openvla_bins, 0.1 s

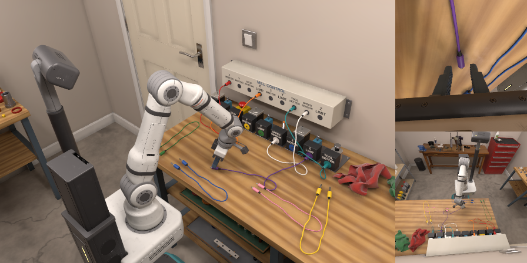R 80 135 1621, -27 69 67, -35 58 -74, 30. Base. Camera 1110, -9 -80 -59

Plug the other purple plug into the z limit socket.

128 132 131 128 127 127 70 128 128 128
